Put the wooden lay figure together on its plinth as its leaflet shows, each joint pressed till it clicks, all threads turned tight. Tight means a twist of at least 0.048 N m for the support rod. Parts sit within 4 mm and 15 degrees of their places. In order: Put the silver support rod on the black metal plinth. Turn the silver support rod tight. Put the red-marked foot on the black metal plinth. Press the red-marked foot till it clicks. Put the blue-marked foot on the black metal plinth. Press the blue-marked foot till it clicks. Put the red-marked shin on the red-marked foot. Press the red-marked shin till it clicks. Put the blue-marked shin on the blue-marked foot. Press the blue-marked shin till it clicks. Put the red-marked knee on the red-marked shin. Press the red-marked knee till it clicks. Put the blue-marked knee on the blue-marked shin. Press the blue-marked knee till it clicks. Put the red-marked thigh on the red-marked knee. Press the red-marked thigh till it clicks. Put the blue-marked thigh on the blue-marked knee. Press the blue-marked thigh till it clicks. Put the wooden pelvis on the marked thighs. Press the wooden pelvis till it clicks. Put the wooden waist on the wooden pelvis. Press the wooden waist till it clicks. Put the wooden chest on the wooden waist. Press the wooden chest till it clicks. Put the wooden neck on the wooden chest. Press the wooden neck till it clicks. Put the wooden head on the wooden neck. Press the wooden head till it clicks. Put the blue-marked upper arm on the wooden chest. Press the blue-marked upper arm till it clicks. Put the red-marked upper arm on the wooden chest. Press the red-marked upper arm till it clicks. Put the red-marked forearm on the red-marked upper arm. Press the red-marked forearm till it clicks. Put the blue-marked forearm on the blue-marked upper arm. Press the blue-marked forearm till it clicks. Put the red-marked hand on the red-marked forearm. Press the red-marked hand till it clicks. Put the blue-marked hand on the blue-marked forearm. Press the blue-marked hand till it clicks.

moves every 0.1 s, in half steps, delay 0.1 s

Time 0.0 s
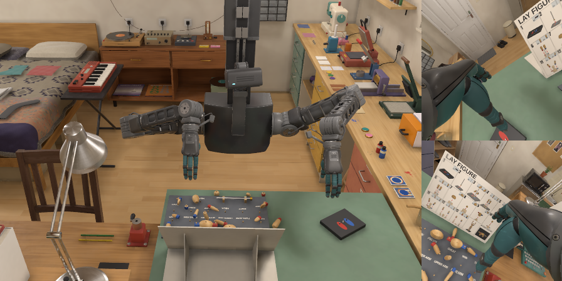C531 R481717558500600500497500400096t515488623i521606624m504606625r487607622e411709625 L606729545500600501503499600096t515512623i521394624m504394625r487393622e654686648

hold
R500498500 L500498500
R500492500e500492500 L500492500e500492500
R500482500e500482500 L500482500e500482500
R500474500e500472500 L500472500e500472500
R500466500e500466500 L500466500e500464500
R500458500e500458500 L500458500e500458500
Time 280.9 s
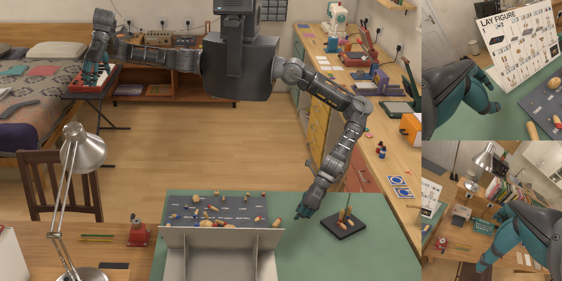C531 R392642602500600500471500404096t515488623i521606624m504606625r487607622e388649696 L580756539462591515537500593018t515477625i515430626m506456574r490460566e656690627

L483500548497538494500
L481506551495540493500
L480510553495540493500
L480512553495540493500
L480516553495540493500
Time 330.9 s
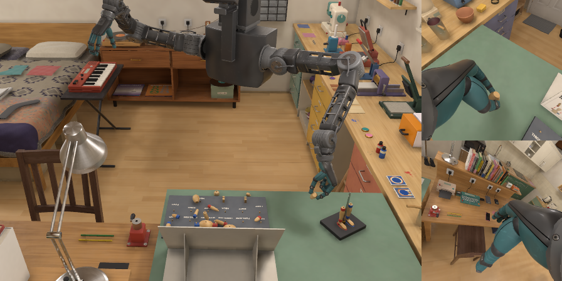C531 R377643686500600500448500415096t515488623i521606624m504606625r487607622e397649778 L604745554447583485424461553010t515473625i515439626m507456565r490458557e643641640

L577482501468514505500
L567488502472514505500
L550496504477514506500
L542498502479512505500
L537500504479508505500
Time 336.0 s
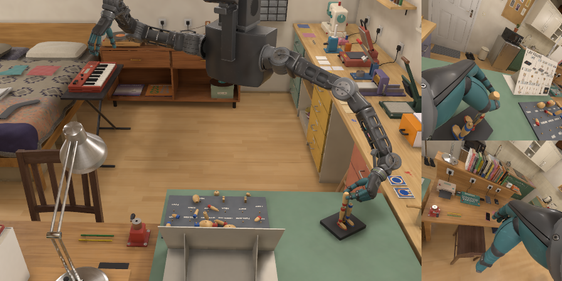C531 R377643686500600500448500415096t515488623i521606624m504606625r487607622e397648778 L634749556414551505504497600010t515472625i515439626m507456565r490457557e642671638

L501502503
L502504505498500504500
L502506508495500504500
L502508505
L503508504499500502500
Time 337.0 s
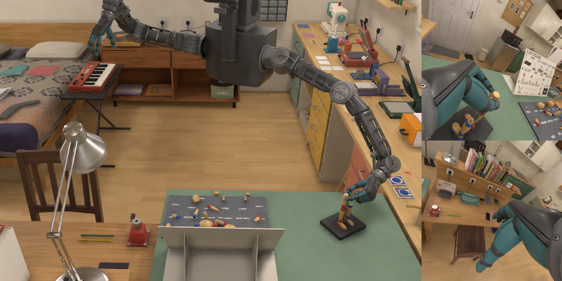C531 R377643686500600500448500415096t515488623i521606624m504606625r487607622e397648778 L634752557413549504504499600010t515472625i515439626m507456565r490457557e640676637

hold
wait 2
Lt501492498i501507498
Lt500496499i500503499
Lt500501500i500499500
Lt500503500i500498500
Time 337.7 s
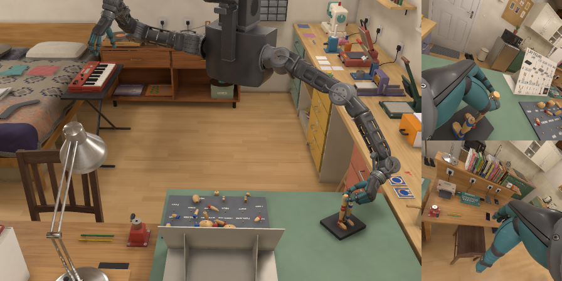C531 R377643686500600500448500415096t515488623i521606624m504606625r487607622e397648778 L634753557413549504504499600011t516473625i515438626m507456565r490457557e639676637

Lt500505500i500496500
Lt500507500i500490499m500500502r500501503
Lt500504500i500492499r500501505
Lt499500500i500496500m500501507r500501505
Lm500501507r500501505
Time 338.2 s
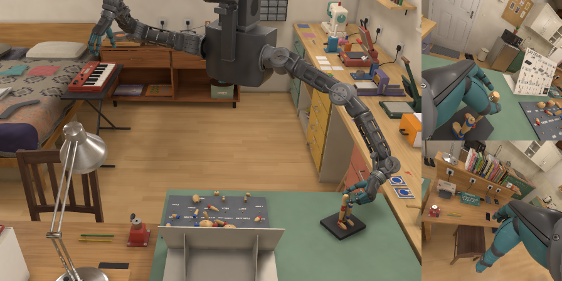C531 R377643686500600500448500415096t515488623i521606624m504606625r487607622e397648778 L634753557413549504504499600021t515479625i515429625m507456567r490458562e639676637

L500492500501502498500t500498500i500501500m499500506r500501504
L500480500500504496500r500501503
L499470497500510491500t500499500m500500502
L497468496500518484500
L496474495501524478500m500500501
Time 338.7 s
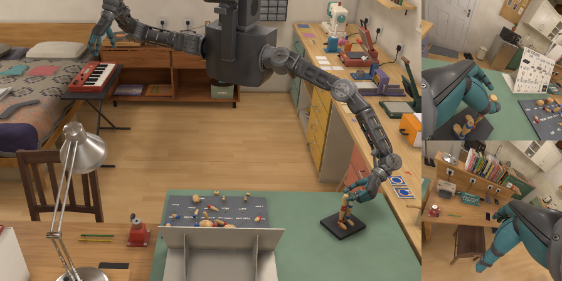C531 R377643686500600500448500415096t515488623i521606624m504606625r487607622e397648778 L634748557416554510511498599018t515477625i515430625m506457574r490460566e641672637

L496482495502528471500
L494490494500530470500
L492490493499530472500
L491492495498532474500
L491490495496534473500
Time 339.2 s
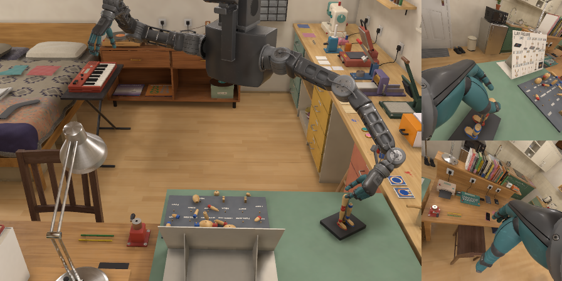C531 R377643686500600500448500415096t515488623i521606624m504606625r487607622e397648778 L633745556437572529535493593018t515477625i515430625m506457574r490460566e639669635

L491490495495534475500
L491490495495534475500
L490492497494534477500
L490492497494536478500
L490492497494536478500
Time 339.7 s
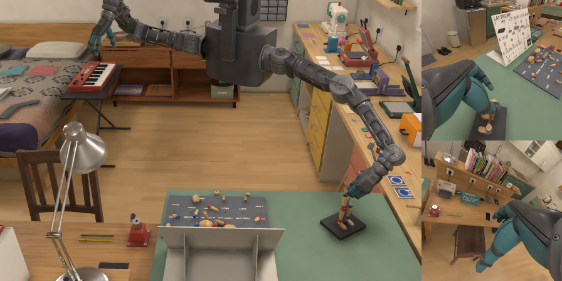C531 R377643686500600500448500415096t515488623i521606624m504606625r487607622e397648778 L632744556464584540559487579018t515477625i515430625m506457574r490460566e635668630

L490492497493536480500
L489492499492536482500
L489492499492538482500
L489492499491538484500
L491492500491538486500
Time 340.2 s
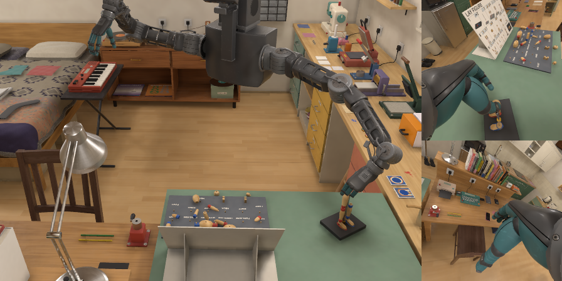C531 R377643686500600500448500415096t515488623i521606624m504606625r487607622e397648778 L630742555492591541579481558018t515477625i515430625m506457574r490460566e633665628

L491492500491540486500
L491492500491540486500
L491492500491540488500e495482493
L492492502492538489500
L491490500491540491500
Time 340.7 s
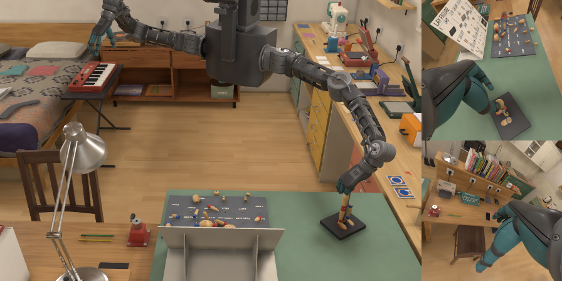C531 R377643686500600500448500415096t515488623i521606624m504606625r487607622e397649778 L629740555515594532592476529018t515477625i515430625m506457574r490460566e631662626

L493494501491540491500
L493494501492540493500
L493492501492540493500
L493492501492542493500
L494492503492542493500
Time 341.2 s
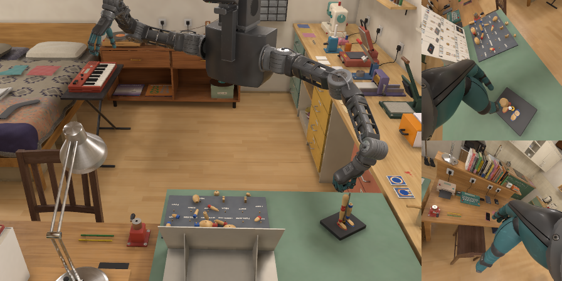C531 R377643686500600500448500415096t515488623i521606624m504606625r487607622e397649778 L628738555529594517596471497018t515477625i515430625m506457574r490460566e632660626

L494492503494540494500
L495492502493540496500
L495494502495542497500
L495494502495542497500
L495492502496542498500
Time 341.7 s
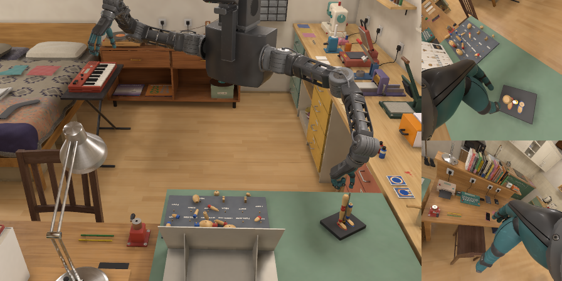C531 R377643686500600500448500415096t515488623i521606624m504606625r487607622e397649778 L627736554535593499587467465018t515477625i515430625m506457574r490460566e633659627

L495492502496540498500
L496492503496540498500
L496494503496542498500
L496494503498542499500
L495494504498542499500
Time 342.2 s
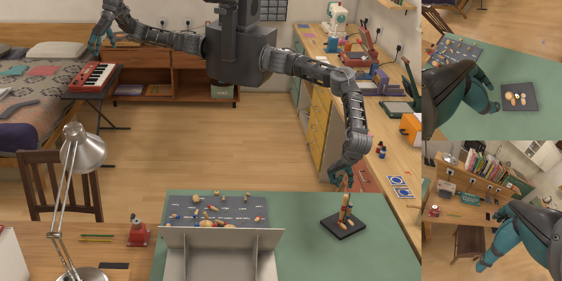C531 R377643686500600500448500415096t515488623i521606624m504606625r487607622e397649778 L626735554533593484569464437018t515477625i515430625m506457574r490460566e634658628

L497498505498542499500
L499502506498542499500
L502506505500542500500
L503508506502542501500
L504510505502542501500
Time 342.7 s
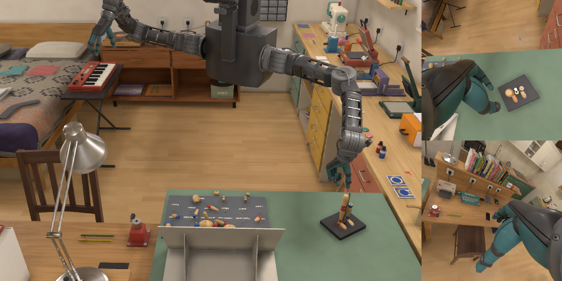C531 R377643686500600500448500415096t515488623i521606624m504606625r487607622e397649778 L625735555524593472542464416018t515477625i515430625m506457574r490460566e635658629

L504508505501542498500
L505508503501542498500e504496502
L503508504503542499500e502496501
L504508502504542500500e500498500
L504510502505542498500
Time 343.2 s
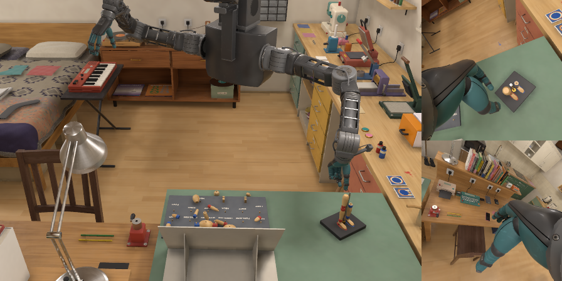C531 R377643686500600500448500415096t515488623i521606624m504606625r487607622e397648778 L626737556513594467508466406018t515477625i515430625m506457574r490460566e636658630

L505508503504542497500
L504508502505540498500
L504508502505540498500
L503508499505542498500
L504508500506542497500
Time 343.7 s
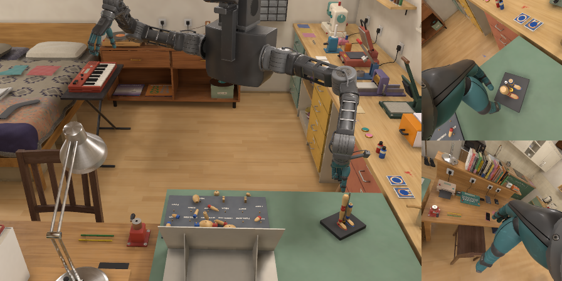C531 R377643686500600500448500415096t515488623i521606624m504606625r487607622e397648778 L626740557502595469473470408018t515477625i515430625m506457574r490460566e636658630

L504508500506540497500
L503508499507540495500
L504508500507542495500
L503508499508542493500
L503508499508540493500
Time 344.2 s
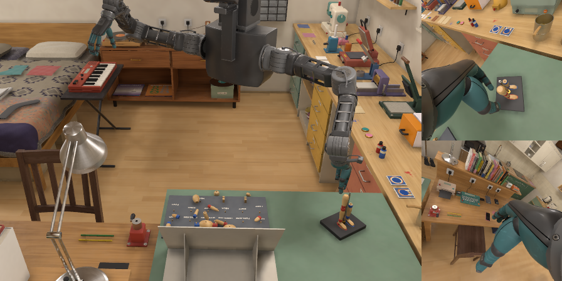C531 R377643686500600500448500415096t515488623i521606624m504606625r487607622e397648778 L627742557495597476441478422018t515477625i515430625m506457574r490460566e636659630

L501508498508540493500
L501508498508540493500
L500508500507540490500
L499508497507540490500
L499508497508540489500
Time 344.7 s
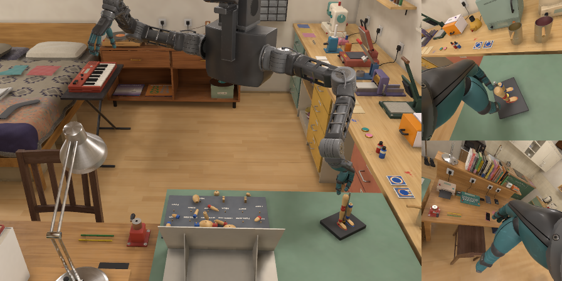C531 R377643686500600500448500415096t515488623i521606624m504606625r487607622e397648778 L627744557495599485416487446018t515477625i515430625m506457574r490460566e635659630

L499508497508538489500
L498506499507532490500
L500506500506522494500
L500502500503512495500
L500502500
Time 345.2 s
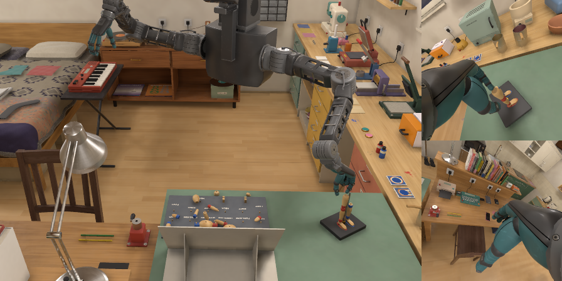C531 R377643686500600500448500415096t515488623i521606624m504606625r487607622e397648778 L627745557499600491405496468018t515477625i515430625m506457574r490460566e635660629

hold
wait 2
L497502496500502500500
L497504494
L498506495
L501506498
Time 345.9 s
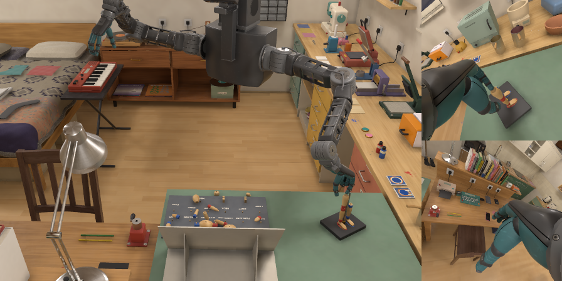C531 R377643686500600500448500415096t515488623i521606624m504606625r487607622e397648778 L627746556500600491405497469018t515477625i515430625m506457574r490460566e634660628

L500504500
hold
hold
L500504500
L500508500
hold
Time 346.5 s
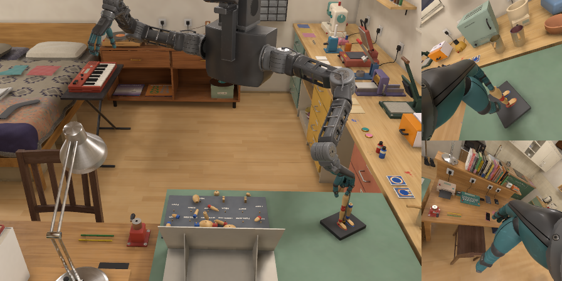C531 R377643686500600500448500415096t515488623i521606624m504606625r487607622e397648778 L627747556500600491405497469018t515477625i515430625m506457574r490460566e634660628

hold
hold
L499508502i499500500
L499510502
L499512502
hold
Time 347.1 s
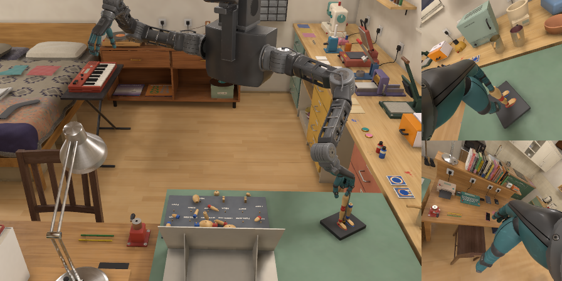C531 R377643685500600500448500415096t515488623i521606624m504606625r487607622e397648778 L627747555500600491405497469017t515477625i515431625m506457574r490460566e633660628

Li499498501
Li499497501
Li499496501
hold
L501514507i499495501
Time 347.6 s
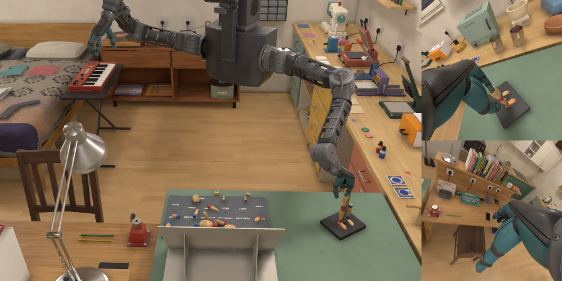C531 R377643685500600500448500415096t515488623i521606624m504606625r487607622e397648778 L627747555500600491405497469017t515477625i515432625m506457574r490460566e633660628

L501516507
L501516507502500501500
Li499494502
hold
L500514504
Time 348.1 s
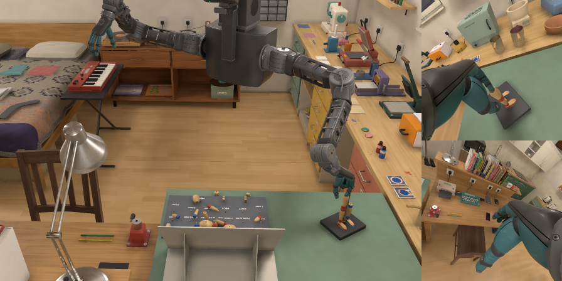C531 R377643685500600500448500415096t515488623i521606624m504606625r487607622e397648778 L627748555501600491405498469018t515477625i515431625m506457574r490460566e633660628

Li499495501
hold
hold
L497504505
L494488506
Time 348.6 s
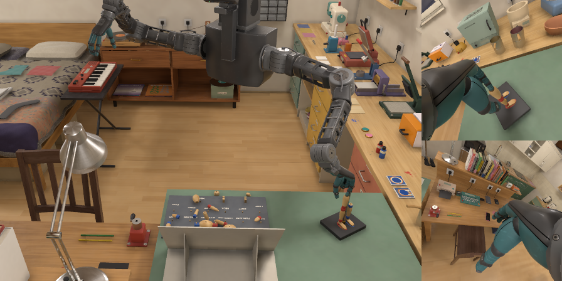C531 R377643685500600500448500415096t515488623i521606624m504606625r487607622e397648778 L627747556501600491405498469019t515477625i515429626m506457574r490460566e633660628

L482462504i500497500
L466434500i500501499
L444426499i500504499
L428436502i500504499
L424452502
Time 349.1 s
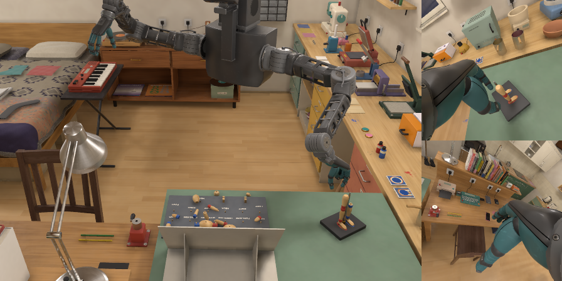C531 R377643686500600500448500415096t515488623i521606624m504606625r487607622e397648778 L617734556500600491405497469019t515477625i515429626m506457574r490460566e634658628

L429466500
L447478501
L463486501
L481494501
hold
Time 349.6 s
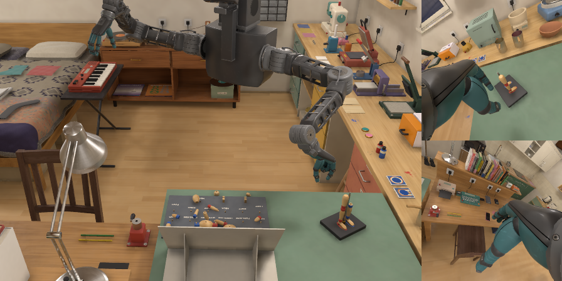C531 R377643686500600500448500415096t515488623i521606624m504606625r487607622e397648778 L605728556500600491405497469018t515477625i515430625m506457574r490460566e629656625

hold
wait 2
L493504501499500502500
L482510499496500507500
L466518500493498512500
L450526500492496519500
